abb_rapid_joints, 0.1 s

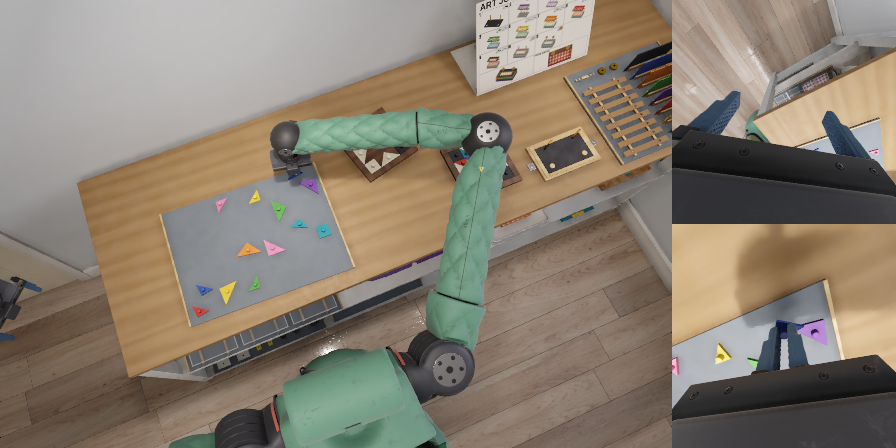R joints 112 37 -111 108 -76 78 -102, 737 -110 858, 0 0 -100, -21 -98 0, 11. L joints 132 87 -106 109 -79 114 -108, 558 631 1045, 0 0 -100, 74 -67 0, 110. Torso joints 461. Camera 102 7 2222, 30 -12 -95, -38 -92 -1
T_ROB_R: MoveAbsJ [112.0,37.5,-111.2,107.8,-75.9,77.7,-102.0], vmax, fine, tool0;
T_ROB_R: g_MoveTo 10.8;
T_ROB_L: MoveAbsJ [132.4,87.1,-105.6,109.4,-78.9,114.2,-107.8], vmax, fine, tool0;
T_ROB_L: g_MoveTo 110.0;
Set_torso [460.8];

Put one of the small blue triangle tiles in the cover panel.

T_ROB_R: MoveAbsJ [113.0,40.4,-112.6,108.8,-76.0,77.7,-87.1], vmax, fine, tool0;
T_ROB_R: g_MoveTo 0.0;
T_ROB_L: MoveAbsJ [132.4,87.1,-105.6,109.4,-79.0,114.2,-107.9], vmax, fine, tool0;
